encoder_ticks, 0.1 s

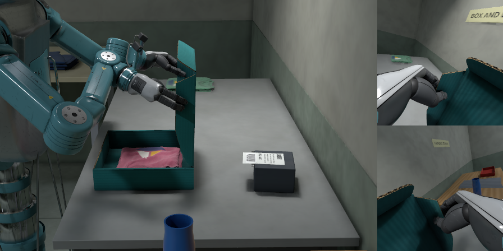R joints 57 30 -68 125 -10 -115 150, 531 -158 256, 84 23 -50, 26 -96 0, 0, tips 17 44 121, 21 55 124, 5 57 123. L joints 51 23 -62 122 -17 -113 143, 536 136 254, 83 -24 -50, -28 -96 0, 0, tips 17 -43 122, 22 -54 126, 6 -55 123. Torso joints 331. Base. Camera 533 -1470 681, 1 94 -35, 100 -2 -1
2700,2389,1274,3470,1935,743,3760,0,17,44,121,21,55,124,5,57,123,2633,2313,1343,3433,1851,763,3672,0,17,-43,122,22,-54,126,6,-55,123,331,0,0,2048

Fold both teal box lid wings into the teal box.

2628,2333,1345,3454,1848,742,3681,0,21,68,108,20,36,114,5,46,117,2621,2281,1350,3418,1822,755,3659,0,23,-72,106,19,-33,115,5,-37,112,331,0,0,2048
